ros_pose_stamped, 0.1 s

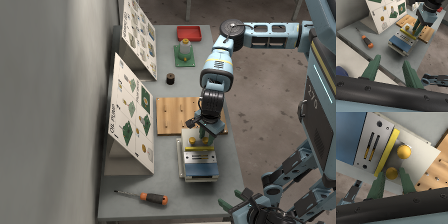R 450 -36 100, 0 1 -100, 63 -78 -1, 33. L 428 280 219, 37 -73 -58, -89 -46 0, 50. Base. Camera 667 791 1193, -5 -66 -75, -100 5 3
right_pose: {position: {x: 0.4501, y: -0.0360, z: 0.1001}, orientation: {x: -0.943, y: -0.334, z: -0.002, w: 0.006}}
right_gripper: {position: 0.0331}
left_pose: {position: {x: 0.4284, y: 0.2801, z: 0.2187}, orientation: {x: 0.759, y: -0.461, z: 0.392, w: 0.240}}
left_gripper: {position: 0.0503}
base: {forward: 0.0000, left: 0.0000, turn_left: 0.000}

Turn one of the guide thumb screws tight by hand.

right_pose: {position: {x: 0.4500, y: -0.0360, z: 0.1001}, orientation: {x: -0.942, y: -0.335, z: -0.002, w: 0.006}}
right_gripper: {position: 0.0029}
left_pose: {position: {x: 0.4286, y: 0.2803, z: 0.2189}, orientation: {x: 0.759, y: -0.461, z: 0.392, w: 0.240}}
base: {forward: 0.0000, left: -0.0001, turn_left: 0.000}
